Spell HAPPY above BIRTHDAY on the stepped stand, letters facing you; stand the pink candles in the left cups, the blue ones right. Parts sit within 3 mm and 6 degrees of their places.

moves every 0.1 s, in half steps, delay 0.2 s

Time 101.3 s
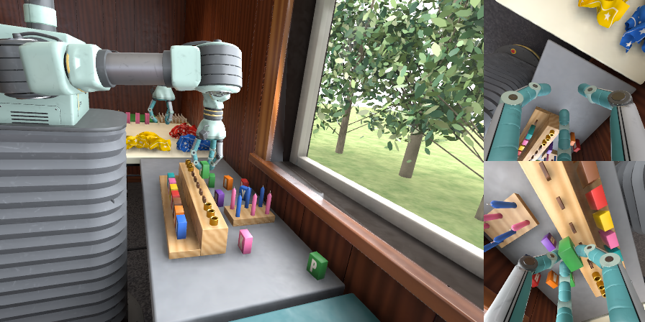C517 R474573459498600500424499565020t500488648i525514649m489507648e482500390 L412559560500600500520500598049t500533646i528483647m472483647e344506580

hold
hold
hold
hold
hold
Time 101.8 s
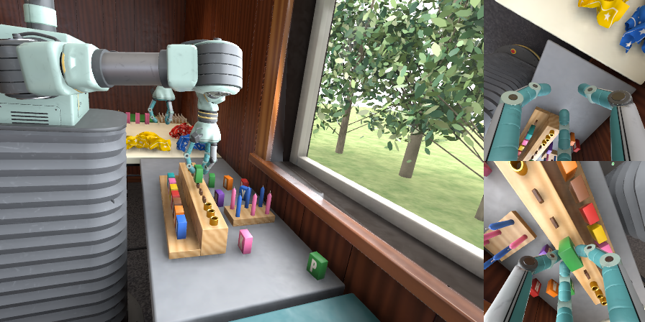C517 R472575455497600499426499567020t500488648i525514649m489507648e482501387 L412559560500600500520500598049t500533646i528483647m472483647e344506580

R498504496503502497500
R499512494504504495500
R499520494
R498524496
R498524496
R497520497
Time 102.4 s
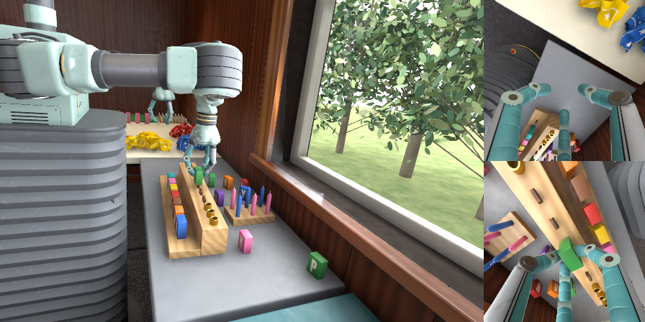C517 R472578454499600500427499568020t500488648i525514649m489507648e482503386 L412559560500600500520500598049t500533646i528483647m472483647e344506580

hold
R497506497
hold
hold
Rt500496499i505503500m496502500
hold
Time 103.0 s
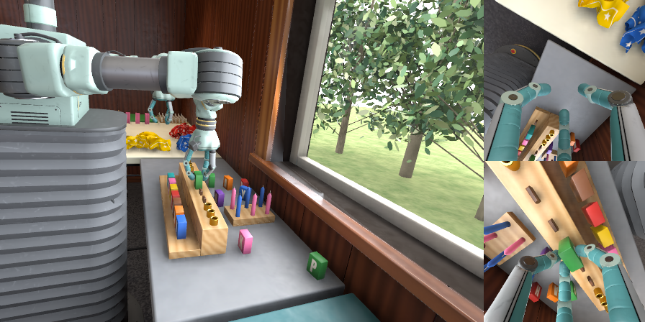C517 R472580454499600500427499568019t500488648i525514649m490507648e483505386 L412559560500600500520500598049t500533646i528483647m472483647e344506580

Rt500495499i505503500
Rt500495499i504502500m496503500
Rt500494500i501501500m498502500
Rt500496501m499501500
Ri499499500
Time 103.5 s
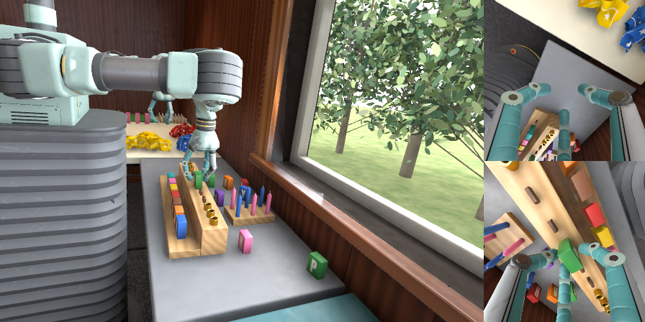C517 R472581454499600500427499568033t500480646i531517649m484510648e483505386 L412559560500600500520500598049t500533646i528483647m472483647e344506580

hold
hold
R501470498
R504442501500500497500
R523420513500494497500
